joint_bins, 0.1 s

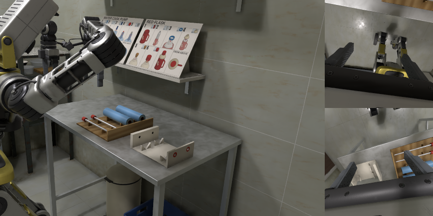R joints 135 36 -96 109 -49 98 -106, 323 -111 313, 0 0 -100, 0 100 0, 110. L joints -17 129 53 126 -43 89 -120, 276 202 281, 0 0 -100, 0 -100 0, 110. Torso joints 380. Base. Camera -203 -1112 573, 64 71 -31, 75 -65 6

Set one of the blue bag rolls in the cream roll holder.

128 127 128 128 128 128 128 255 128 127 128 128 128 128 128 255 128 149 128 133
